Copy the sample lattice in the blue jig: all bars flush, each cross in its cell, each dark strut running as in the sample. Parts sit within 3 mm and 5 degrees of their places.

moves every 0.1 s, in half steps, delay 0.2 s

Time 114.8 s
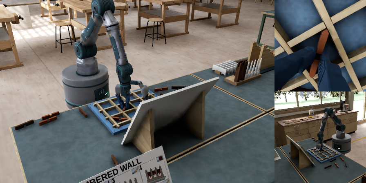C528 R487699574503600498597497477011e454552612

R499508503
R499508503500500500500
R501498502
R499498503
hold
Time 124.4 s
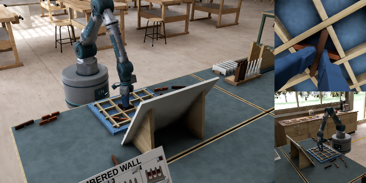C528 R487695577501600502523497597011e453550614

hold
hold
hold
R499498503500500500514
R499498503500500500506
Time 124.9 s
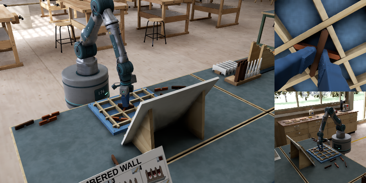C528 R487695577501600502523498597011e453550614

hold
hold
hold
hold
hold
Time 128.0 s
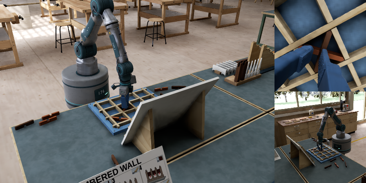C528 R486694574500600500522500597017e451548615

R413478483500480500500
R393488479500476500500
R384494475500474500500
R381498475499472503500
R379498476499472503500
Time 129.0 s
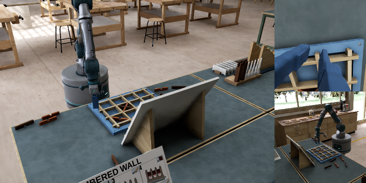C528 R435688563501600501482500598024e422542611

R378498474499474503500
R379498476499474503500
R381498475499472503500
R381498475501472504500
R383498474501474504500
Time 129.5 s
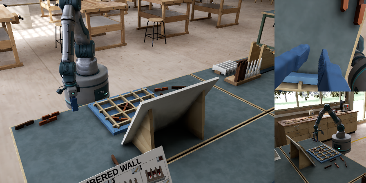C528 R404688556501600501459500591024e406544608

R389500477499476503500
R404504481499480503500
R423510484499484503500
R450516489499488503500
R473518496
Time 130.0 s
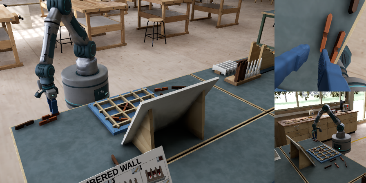C528 R376689550500600502440499580024e393549604

R490510499
R498502501
hold
hold
R497518499500498500500
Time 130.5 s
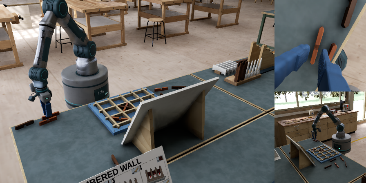C528 R371692548499600502437498578024e391551602

R496540498
R499550498500498500500
R500544500
R503528501
R502514499
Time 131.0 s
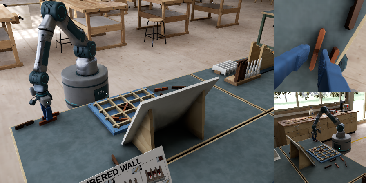C528 R371701548499600502436498577024e389556596

R502502499
hold
hold
R499498503500500500476
hold
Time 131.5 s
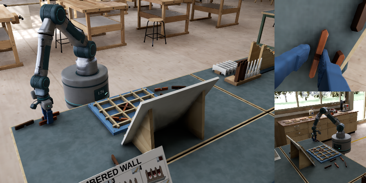C528 R371703547499600502436498577024e388558594

hold
hold
hold
hold
hold
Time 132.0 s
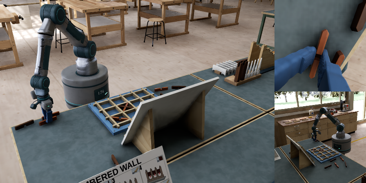C528 R371703547499600502436498577011e388558594

hold
R499472503
R502448503
R509432506499498498500
R522436512499494498500
R555450526500488500500
R587466541500480500500
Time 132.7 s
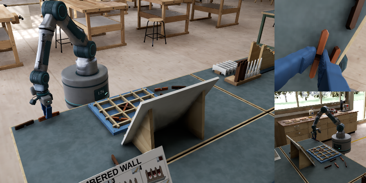C528 R373693548499600501435499576011e392550602

R608482549500474500500
R616492553502474499500
R617498555502474499500
R618498557501472497500
R618500557501472497500
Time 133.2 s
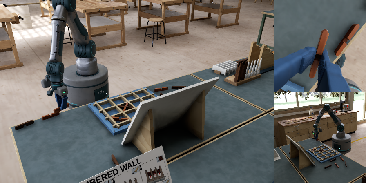C528 R397687559498600501422498562011e407542610

R620500556501474497500
R620498556501474497500
R619498554501472497500
R616498553501472497500
R609500551501474497500
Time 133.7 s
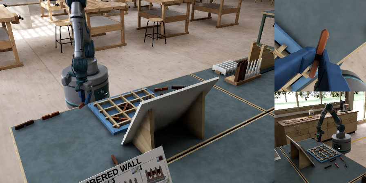C528 R428687573497600500409497541011e423539618

R593504544501480497500
R572508534501484497500
R542518520
R515524509501496497500
R501518502
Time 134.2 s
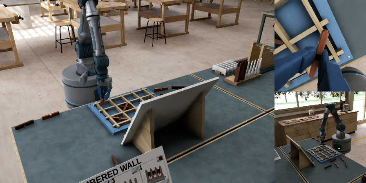C528 R452689584497600500403498523011e434539621

hold
hold
hold
R500500500501500502500
R500506500502500503500
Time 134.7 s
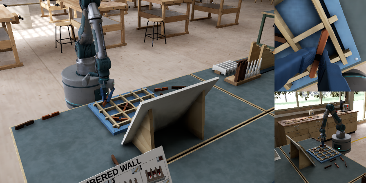C528 R453692584498600500402498522011e435541619

R500510500503500505500
R500510500
R499508503
R499508503
R499510503
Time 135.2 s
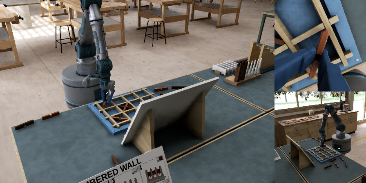C528 R453694583496600502403495522011e437543616

R499510503
R499510503
R499510503
R499510503
R499508503
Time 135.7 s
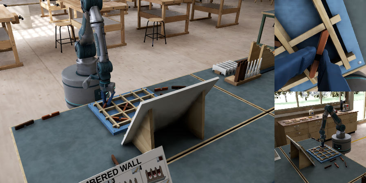C528 R453697583496600502403496522011e439545613

R499508503
R499510503
R500510500
R500506500
R499498503
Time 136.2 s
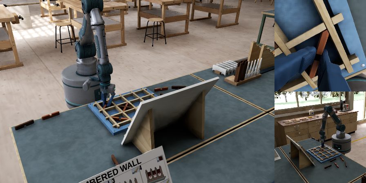C528 R453700584496600502403496522011e440546611

hold
R499498503
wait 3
R498498501500500500514
R498498501500500500505
hold
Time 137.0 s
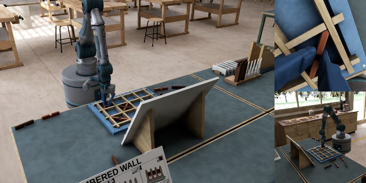C528 R453700584496600502403496522011e440546611

hold
hold
hold
hold
hold
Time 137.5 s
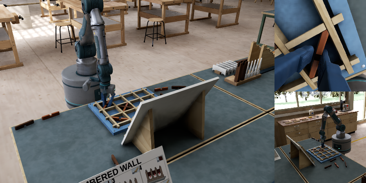C528 R453700583496600502403496522016e440546611

R499496503
R498494504
R497484502
R497464502
R493450500499502498500
R481446496500504500500
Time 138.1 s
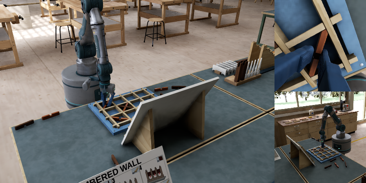C528 R452697583496600502403496522016e438544614

R457456485500506500508
R424470471500512500500
R397484462500516500500
R383492457498518501500
R380498454498518501500
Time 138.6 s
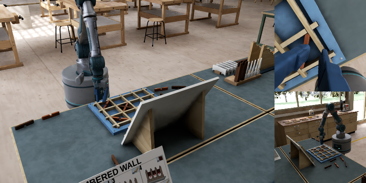C528 R438688578497600502405497530024e426539619

R378498453498518501500
R378498453498518501500
R377498454497520502500
R378500455498520504500
R378498453499518503500
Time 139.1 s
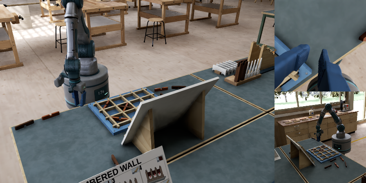C528 R403687564499600502412498547024e410541613

R378498453499518503500
R377498454498518501500
R377498454498518501500
R377498454499518503500
R378500453499518503500
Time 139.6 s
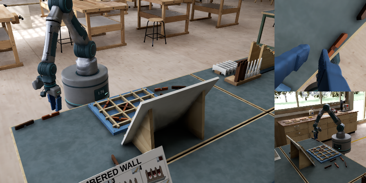C528 R375687553500600502420499559024e393547606

R381500453499518503500
R391502457498518501500
R406506466498514501500
R430512474498510501500
R459520484499506503500
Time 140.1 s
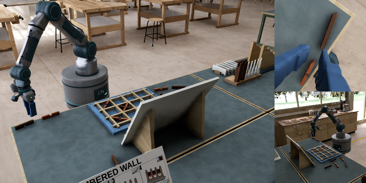C528 R344688540500600502430499572024e378557600

R481518493499504503500
R494510499
hold
hold
hold
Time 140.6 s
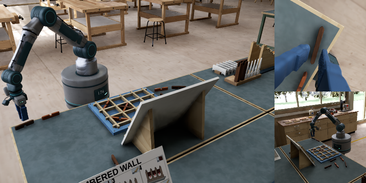C528 R340692539499600502432498573024e375561597

R499518498498498501500
R499538496
R498548497
R500540500
R503524501
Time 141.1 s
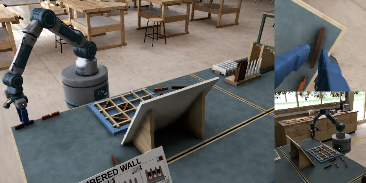C528 R340698538499600501431498573024e373565594

R504510499
hold
R501500502
R501498502500500500476
hold
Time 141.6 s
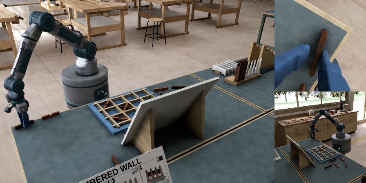C528 R341702537499600501431498573024e373567593

hold
hold
hold
hold
hold
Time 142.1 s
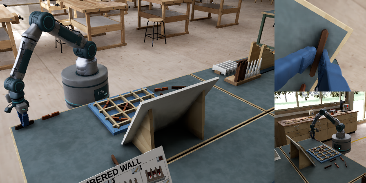C528 R341702537499600501431498573011e373567593

hold
R499474503
R499452503
R506434506
R521434510500504500500
R552446521500512500500
R582464535499520498500
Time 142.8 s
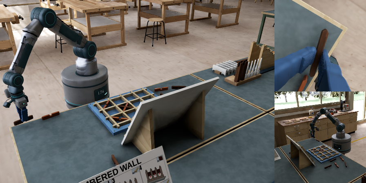C528 R342691538499600501432498573011e376560598

R603482545501526497500
R612492547502528499500
R617498548502528499500
R617498548501528497500
R616498551501528497500
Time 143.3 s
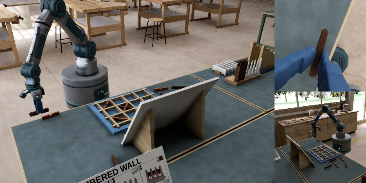C528 R368687548499600501450498587011e390548605

R615498549501528497500
R615498549501528497500
R615498549501528497500
R615498549501528497500
R617498548501528497500
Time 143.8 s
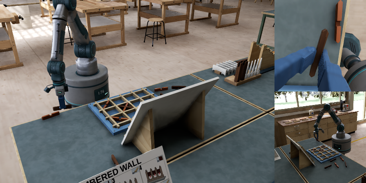C528 R398687561499600501474499597011e405542611

R618498550501528497500
R618498550501528497500
R615498549501528497500
R614498547501528497500
R613500546501528497500
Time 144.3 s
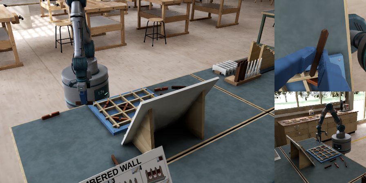C528 R432687574499600501503499600011e421538618

R606500546501526497500
R589504538501522497500
R568508527501516497500
R538518514502508496500
R513524506
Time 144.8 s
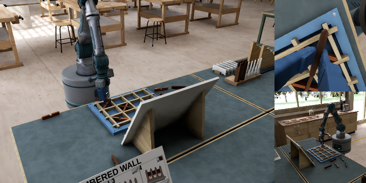C528 R453688583499600501521500598011e433539622

R501516502
R500506500
hold
hold
hold
R499502503
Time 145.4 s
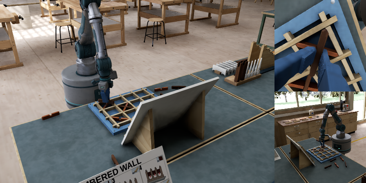C528 R455691584501600502522498598011e436541619

R501506502502502499500
R501508502
R500510500
R498510501500500500500
R499510503
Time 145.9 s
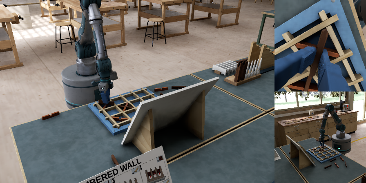C528 R455694584501600503523497597011e436542616

R499510503
R499510503
R499498503
hold
hold
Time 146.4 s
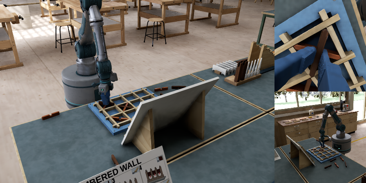C528 R455695584501600503523497597011e437543615

hold
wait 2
R499498503500500500514
R499498503500500500505
hold
hold
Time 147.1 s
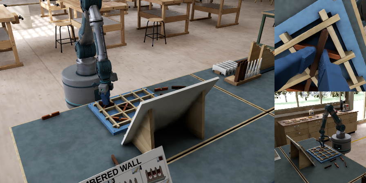C528 R455695584501600503523497597016e437543615

hold
R499494503
R499490503
R499486503
R499486503
R499486503
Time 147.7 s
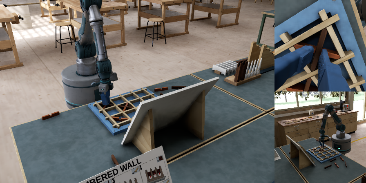C528 R455694584501600503523497597016e437542616

R498486501
R497486499
R499488498498500501500
R499492496
R497496492496500501500
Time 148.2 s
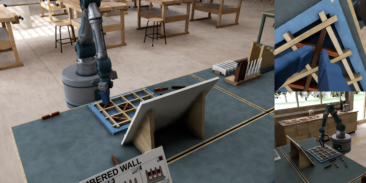C528 R455691584501600503523497597016e435541619

R496500491496498501500
R497502492496498501500
R498506497
R498508501
R499510503
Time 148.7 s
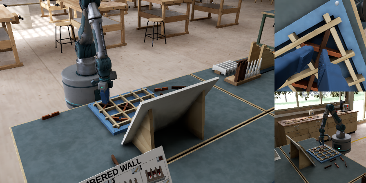C528 R455692581500600500522500598016e435541618

R499510503
R499510503
R498508501
R498508501
R499506503
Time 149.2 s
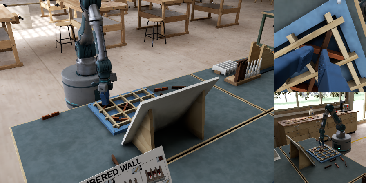C528 R455695581500600500522500598016e437543615

hold
R499502503
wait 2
R499488503
R497468502500500500508
R472458497500492500500
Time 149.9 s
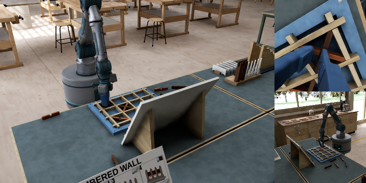C528 R454695581500600500522500598016e437543615

R441462490500482500500
R408476483500474500500
R387488476500466500500
R374494472499462503500
R373496473499462503500
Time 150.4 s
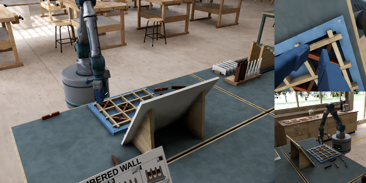C528 R437687577501600500504500600024e424538619

R373498473499462503500
R373498473501460504500
R373498473501460504500
R373498473501462504500
R371498474499462503500
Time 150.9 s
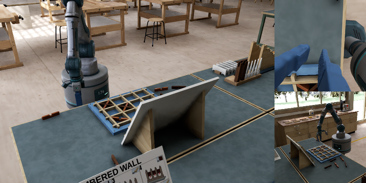C528 R408687570501600501472500596024e408539615

R374500475499462503500
R388502478501466504500
R406508480501472504500
R434514486499480503500
R462520493499488503500
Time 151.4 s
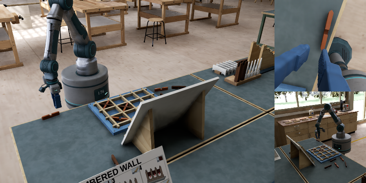C528 R375688563500600501441499581024e393544611

R484516498
hold
hold
hold
R503518501500506500500
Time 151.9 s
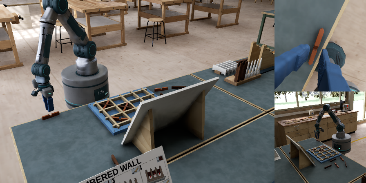C528 R370691562499600501437499578024e390546608

R506538498500510500500
R505550497
R502546499
R501530502
R502512499
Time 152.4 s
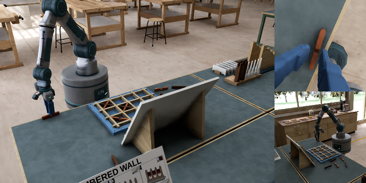C528 R371700561499600502440498580024e388552601

hold
hold
R499498503
R499498503500500500476
hold
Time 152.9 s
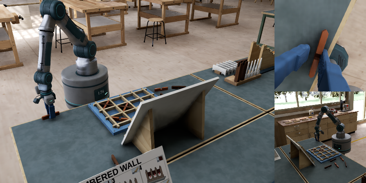C528 R371703561499600501440498580024e387553600

hold
hold
hold
hold
R499476503
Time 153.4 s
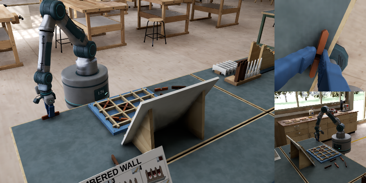C528 R371703561499600502440498580011e387553600

R502452503
R508436505
R520436506500498500500
R551448512500492500500
R584464519500486500500
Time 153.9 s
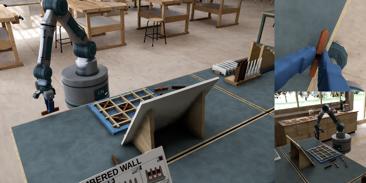C528 R373692561499600501440498580011e391546608

R607482526500484500500
R617492526499482498500
R622498526501480497500
R623498527501480497500
R623498527501482497500
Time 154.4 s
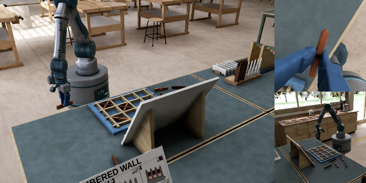C528 R400687567498600501429498570011e407540614

R622498530501482497500
R621500529501480497500
R623500527501480497500
R623498527499480496500
R623498527499482496500
